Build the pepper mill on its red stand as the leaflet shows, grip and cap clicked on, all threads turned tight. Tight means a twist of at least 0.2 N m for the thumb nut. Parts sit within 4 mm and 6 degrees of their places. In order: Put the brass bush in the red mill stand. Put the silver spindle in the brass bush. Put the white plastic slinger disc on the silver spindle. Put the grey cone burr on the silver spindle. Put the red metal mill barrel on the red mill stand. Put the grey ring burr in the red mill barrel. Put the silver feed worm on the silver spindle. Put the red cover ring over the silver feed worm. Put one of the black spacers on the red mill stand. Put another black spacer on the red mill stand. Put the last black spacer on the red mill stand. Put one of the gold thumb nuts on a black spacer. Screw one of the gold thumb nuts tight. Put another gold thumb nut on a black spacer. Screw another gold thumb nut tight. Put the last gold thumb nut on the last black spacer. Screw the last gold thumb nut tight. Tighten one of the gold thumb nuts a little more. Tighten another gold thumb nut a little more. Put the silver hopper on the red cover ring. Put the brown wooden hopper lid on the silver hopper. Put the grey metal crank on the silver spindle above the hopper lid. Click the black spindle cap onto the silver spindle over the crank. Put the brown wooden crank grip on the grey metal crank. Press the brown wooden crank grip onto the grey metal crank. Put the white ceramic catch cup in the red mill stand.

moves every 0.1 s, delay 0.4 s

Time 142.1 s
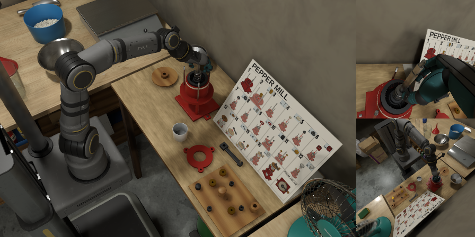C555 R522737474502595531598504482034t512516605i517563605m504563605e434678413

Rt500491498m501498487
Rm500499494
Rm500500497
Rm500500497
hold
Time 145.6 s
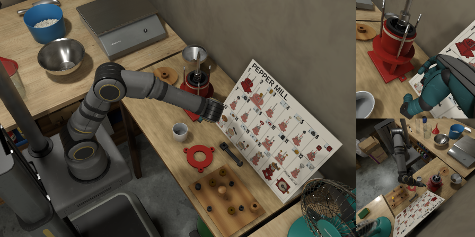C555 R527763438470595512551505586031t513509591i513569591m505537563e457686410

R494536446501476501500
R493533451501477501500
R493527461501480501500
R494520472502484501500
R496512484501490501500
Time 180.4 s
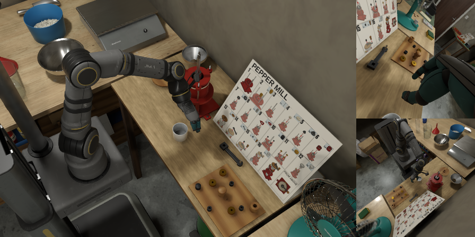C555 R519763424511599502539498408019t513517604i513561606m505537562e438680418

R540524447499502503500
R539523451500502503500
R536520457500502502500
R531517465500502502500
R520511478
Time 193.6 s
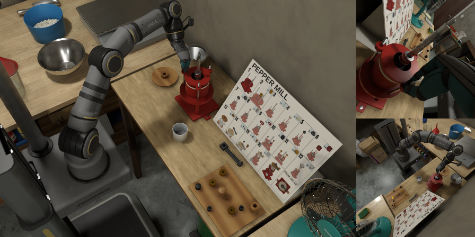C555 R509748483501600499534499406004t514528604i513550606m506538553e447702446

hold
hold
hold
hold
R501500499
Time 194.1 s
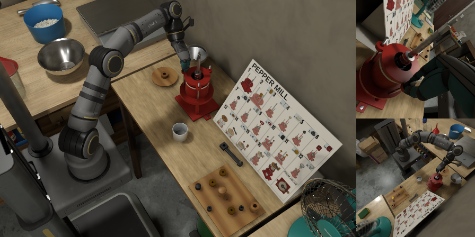C555 R509748483501600499534499406004t513527604i513550606m506538552e447702446

hold
hold
hold
R501500498
hold
R501501499
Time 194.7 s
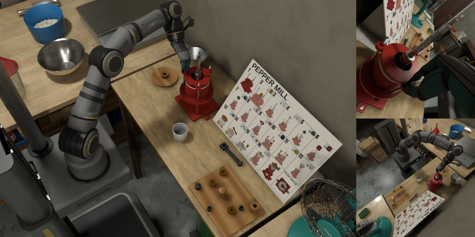C555 R509748483501600499534499406004t513527604i513550606m506538552e447702446

Rt503511497i502488496
hold
hold
Rt502509497i501491497
R501500499t500503499i500497499
Rt500499500i500501500
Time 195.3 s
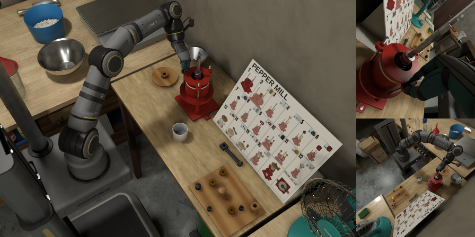C555 R509748483501600499534499406004t513527605i513549606m506538552e447702446

Rt500499500i500501500
Rt500498500i500502500
Rt500498500i500502500
Rt500495500i500507500m500500501
Rt500492500i499512499m500499505
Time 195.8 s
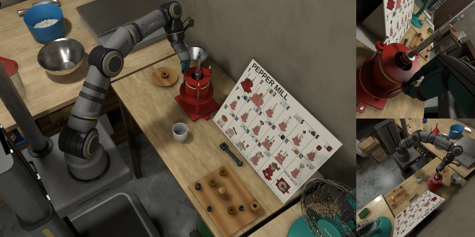C555 R509748483501600499534499406005t513527605i513550606m506538552e447702446

Rt500494500i499512499m500499504
Rt500497500i499507499m500500505
Ri499500500m500500505
Ri500497500
Rm500499503
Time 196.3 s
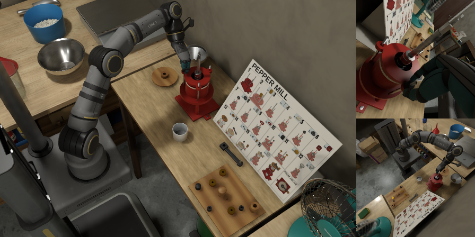C555 R509749483501600499534499406012t513522605i514555606m506538553e447702446

hold
R500498499m500500501
R500490499
R501481498
R503471492501501500500
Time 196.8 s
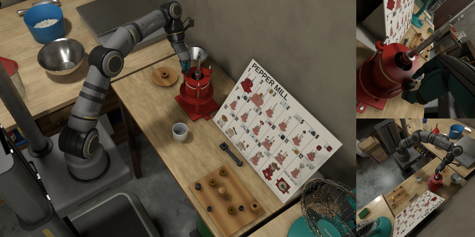C555 R509749483501600499534499406019t513518605i513561605m506537561e447702446

R506467484501502500500
R511474466502502500500
R515485449502501500500
R519497436502500500500
R521504431502499500500
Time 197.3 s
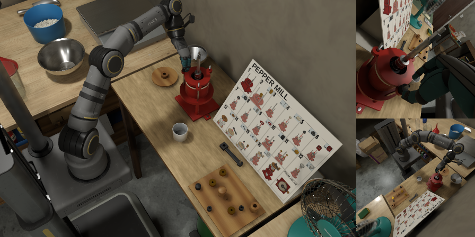C555 R509742481501600499534499406019t513518605i513561605m506537562e448702445

R522509430501498500500
R522512430501498500500
R522515430500497500500
R522516431500497500500
R522518432500497500500
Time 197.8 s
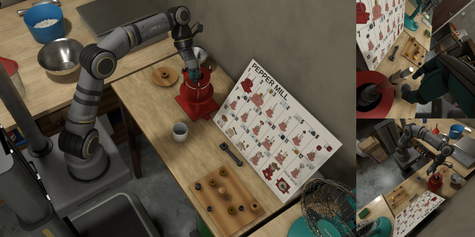C555 R515738463501600502533502406019t513518605i513561605m506537562e445690434

R523519432501497500500
R523520433500496500500
R523521433500496500500
R523523434500496500500
R524525435500496499500
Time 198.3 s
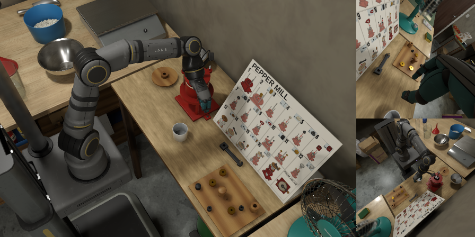C555 R525744435501600503537503407019t513518605i513561605m506537562e443683422

R524526435500496499500
R524528436500495499500
R525529436500495500500
R525531438499495500500
R525532439499495500500
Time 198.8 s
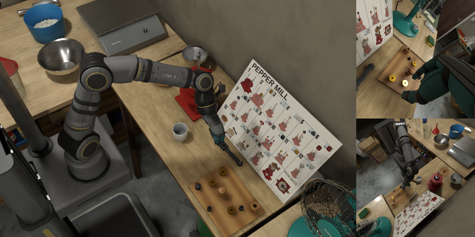C555 R535754405500600504542503409019t513518605i513561605m506537562e447682416

R525534440499494499500
R524536443499494499500
R523536448498494499500
R520535458498493499500
R516531467498493499500
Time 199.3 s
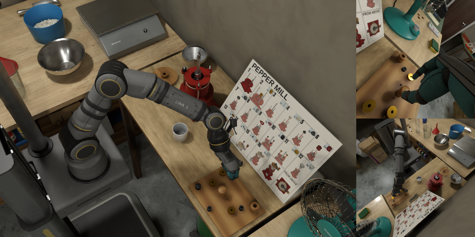C555 R546766380499600503548503412019t513518605i513561605m506537562e458687413

R510522480
hold
hold
hold
hold
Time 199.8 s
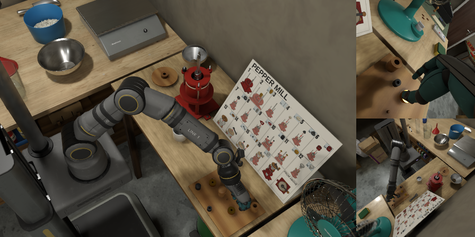C555 R554780361499600501556501417019t513518605i513561605m506537562e472696407

R503509503
R506518505
R508523507
R507521506
R504514504
hold
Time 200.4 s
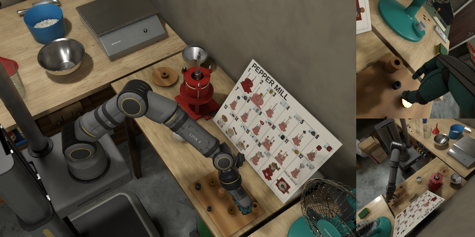C555 R555783360500600500557500418019t513518605i513561605m506537562e474698405

R501502501
hold
hold
Rt500506500i500496500
hold
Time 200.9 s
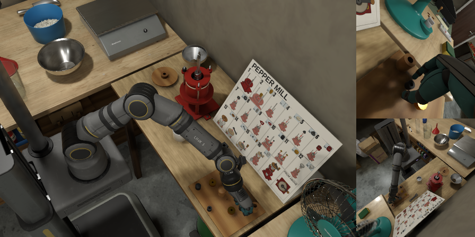C555 R557790362500600500557500418019t513518605i513561605m506537562e477702407

Ri500495500
Rt500506500i500495500
Ri500495500
Rt500506499i500495500
Rt500507499i500495500
R500501499499500500500t500507499i501495500
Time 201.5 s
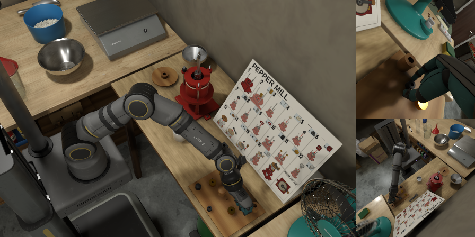C555 R557790362500600501557500418013t513522605i513557605m506537562e477702407

R500501500t500502499i500498499
Rt501505498i501494498m500500499
Rt501509497i502490497m500500497
Rt501511497i502490497
R500495501500499501500i502489496m500500497
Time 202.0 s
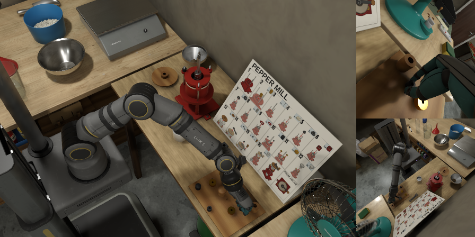C555 R557790362500600500557500418005t513527605i513551606m506537562e477702407

R500486503m500500497
R498477510500497502500
R494470523500494503500m500500497
R490468537500491503500
R486467549500488503500
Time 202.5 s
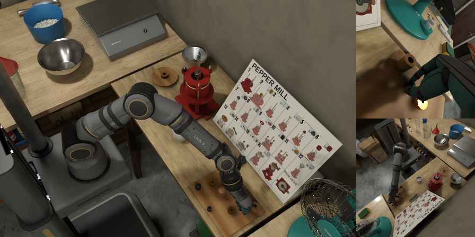C555 R557790362500600500557500418003t513528604i514550605m506537559e477702407

R484467557500487502500t501511497m500500498
R482468562500487502500
R481468564500487502500
R480468564500487502500m500501498e464479503
R480468564500487501500
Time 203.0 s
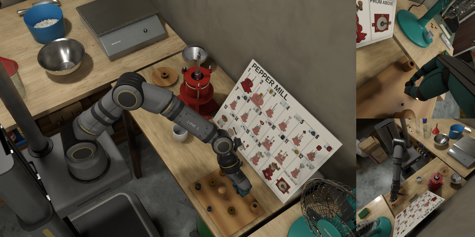C555 R554779372497600499565501424004t513527604i514550605m506537555e470695410

R480469563500487501500
R480469564500487501500
R479469564500487501500
R479468564500487500500
R478468563500487500500
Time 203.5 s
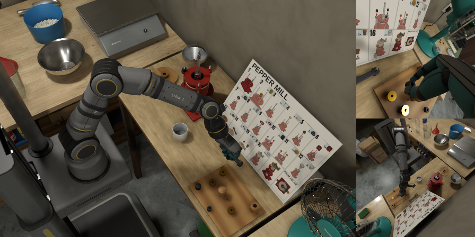C555 R545764400496600498579502438004t513527604i514550605m506538552e455685413

R478469563501487500500
R478469563501487500500
R477470562501487500500
R477471563501486499500
R477473560501486499500
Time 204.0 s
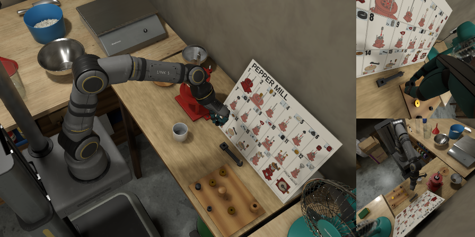C555 R536751426496600497589502454004t513527604i514550605m506538552e444680412

R479477556502486499500
R482488545502488499500
R488502531502491498500
R493509517502494499500
hold
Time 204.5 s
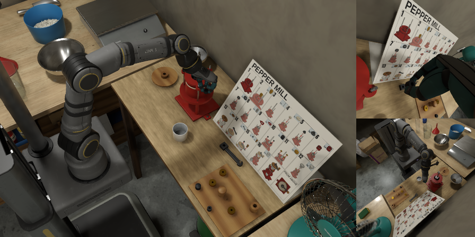C555 R527740452498600498596501472004t513527604i514550605m506538552e439679413

R499504502501498500500
hold
hold
hold
R500501500499500499500
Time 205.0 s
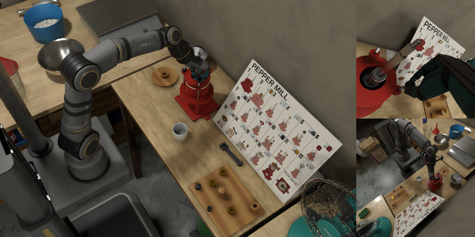C555 R522740462499600500598500482004t513527604i514550605m506538552e438679414

R500502500498500499500
R500504500
R500506500499500499500
R500508500
R500508500
R501508500
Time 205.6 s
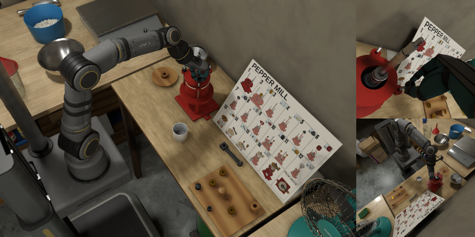C555 R522740462501600499599499483004t513527604i514550605m506538552e438679414

R501508499
R501506499
hold
hold
hold
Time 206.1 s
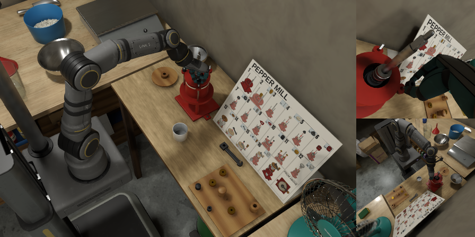C555 R522743462501600498599498483004t513527604i514550605m506538552e438679414

R500504500
R500509500
R500511500
R500510500
R500507500
Rt502511497
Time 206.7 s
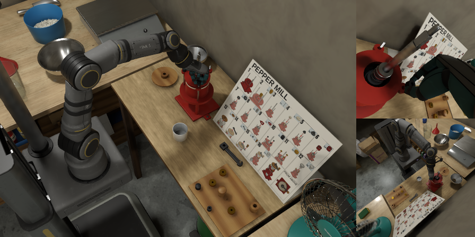C555 R522745462501600498598498483004t513527604i514550605m506538552e438679415

hold
hold
hold
Rt500505499i500495499
Rt499500500i500499500
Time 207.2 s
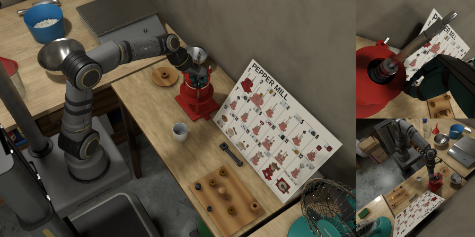C555 R522749462501600498598498483004t513528604i514550605m506538552e438680415

Rt500499500i500501500
Rt500498500i500501500
R501500499t500498500i500502500
Rt500497500i500502500
Rt500493500i500508500m500499504
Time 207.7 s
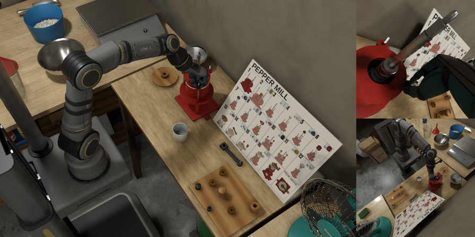C555 R522749462501600498599498483005t513527605i513551605m506538552e438680415

Ri500507500m500499505
hold
Rm499500505
Rm499500505
hold
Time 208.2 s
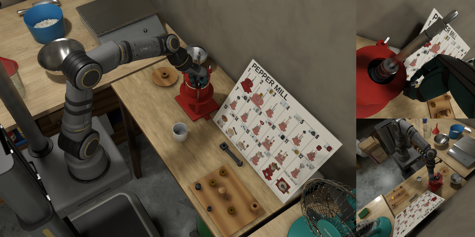C555 R522749462501600498599498483011t513523605i513555606m506538553e438680415

Rm500500503
Ri499500500
R501494500
R501485500
R502475497500499501500
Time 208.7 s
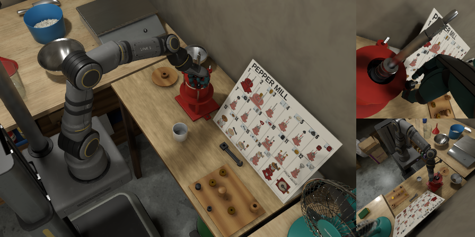C555 R522749462501600498599498483018t513518605i513560606m505537561e438680415

R505468491501497502500
R511473478501494502500
R519488461501493503500
R524505446501493503500
R525517438501494503500
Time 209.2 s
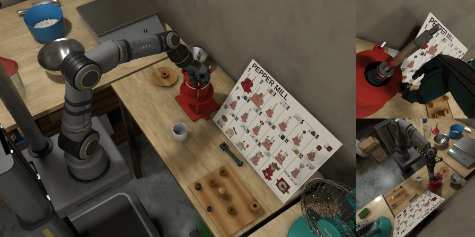C555 R522744462501600498599499483018t513518605i512561606m505537562e438679415

R523523434501495502500
R520527434501495501500
R517528433
R515529432500497500500
R512529432500498500500
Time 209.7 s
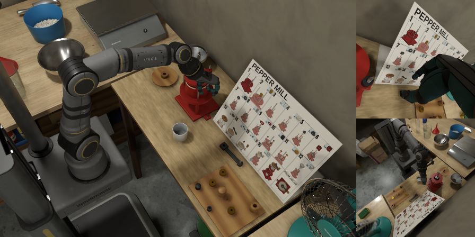C555 R530742444497600500600503492018t513518605i512561606m505537562e437678408

R509529431500498501500
R506529431500498500500
R503529431500498500500
R500529431
R497528431
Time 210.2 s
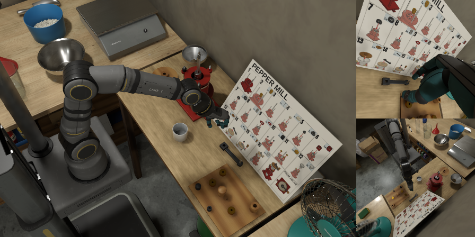C555 R536753420496600500600504497018t513518605i512561606m505537562e439678404

R494528431
R492528432500500499500
R489529434500500498500
R486528437499501498500
R485528445499502497500
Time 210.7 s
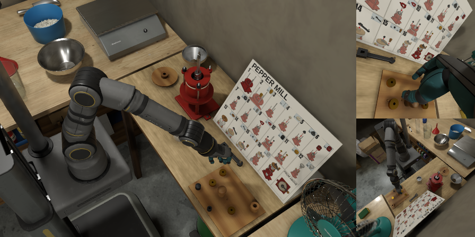C555 R537766389495600501600505499018t513518605i512561606m505537562e445679400

R485528456499503497500
R488523470499503497500
R493514483
hold
hold
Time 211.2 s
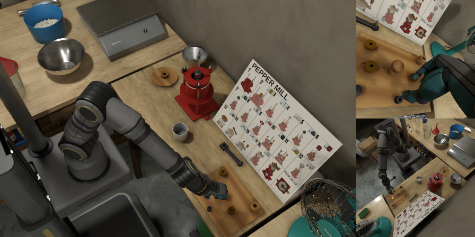C555 R533776366497600501600503498018t513518605i512561606m505537562e451682390

hold
hold
hold
R501500501
R501500502
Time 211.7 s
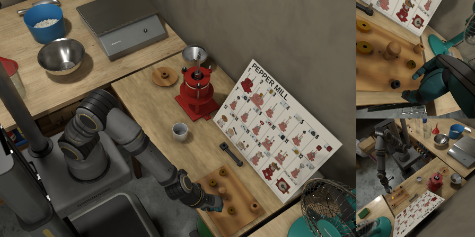C555 R530782358500600500600500496018t513518605i512561606m505537562e453684385

hold
R501500502
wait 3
R500509504
R500518508
R500523510
R500521508
R500514506
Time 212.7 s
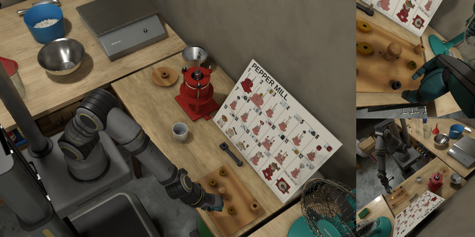C555 R530782358500600500600500496018t513518605i512561606m505537562e453684385

hold
hold
hold
hold
Rt500504500i501496500
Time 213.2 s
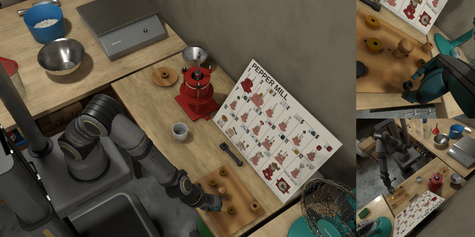C555 R530790361500600500600500496018t513518605i512561606m505537562e455686382

Rt500506500i501494500
hold
Rt499505500i500493500
Rt499500500i500494500
R500501500i500493500
Ri501492499
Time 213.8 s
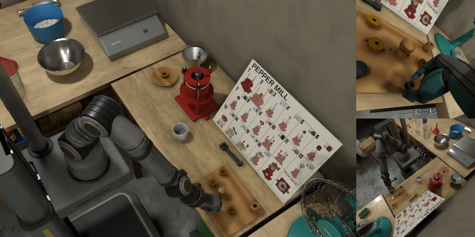C555 R530790361500600500600500496014t513521605i513559606m505537562e455686381

Ri501491499
R500501500500500501500i501492499
Rt500502500i500496500
Rt501507498i501496498m500500499
Rt501512497i501493497m500500497
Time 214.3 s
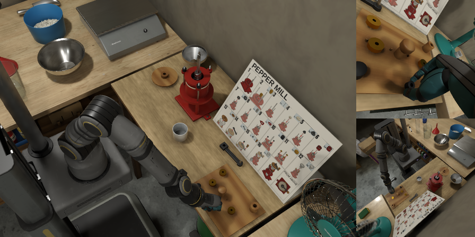C555 R530790361500600500600500496009t512523605i513553606m505537562e455686381

R500500500t501514496i502490495
R501491501500499500500t501512497i502489496m500500497
R502480502501498500500i502488495m500500497
R506467506502497499500i502488496
R510458512504496500500m500500497
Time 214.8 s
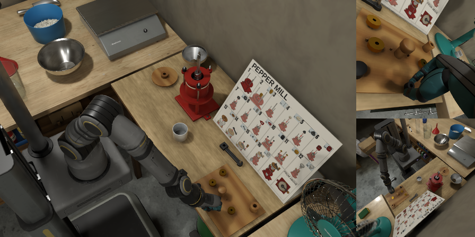C555 R530790361500600500600500496005t513524604i513548606m505537561e455686382

R516453523505496500500
R520452533505497500500
R523453543504499500500m500500498
R524456550503501500500
R523460556503502500500
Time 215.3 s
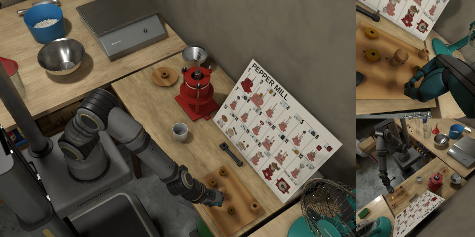C555 R532781363501600502600500499005t512525604i514547606m505537557e452683386

R521463559502504500500m500500498
R518465562502505500500
R515467564502506500500
R512470566502507499500
R509472567501507499500
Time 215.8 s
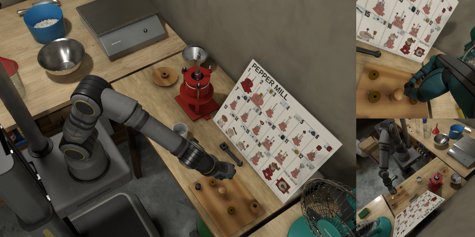C555 R539764378500600507600500501005t512525604i514547606m505537555e448680394

R506473568501508499500
R503475568500508500500
R501476569500509500500
R499478569500510500500
R496479570500511500500
